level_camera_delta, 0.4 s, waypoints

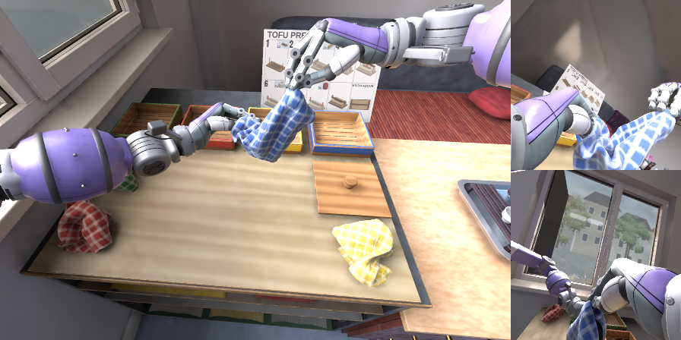R 65 184 339, -70 68 -20, -70 -63 34, 0, tips 12 43 123, 21 46 124, 4 51 127, -13 47 121. L -3 305 384, 99 14 -8, -10 15 -98, 0, tips 15 -45 125, 22 -52 126, 3 -48 126, -13 -47 122. Base. Head 0 50. Camera 539, 0 77 64, 100 0 0

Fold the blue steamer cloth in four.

R528537497476519511500t504499498i500511502m499510498r499515501 L478457504511493519500t506455473i497526486m502514492
